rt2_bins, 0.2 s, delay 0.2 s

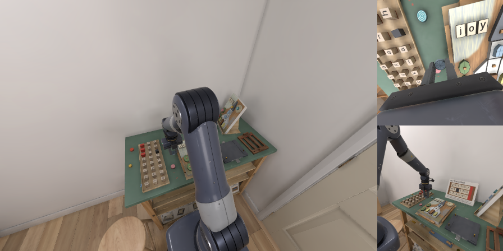R 501 44 76, 0 0 -100, 9 -100 0, 26. Base. Camera 20 124 702, 71 -27 -65, -35 -94 0

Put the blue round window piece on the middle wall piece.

0 117 94 129 129 128 131 255 128 128 128
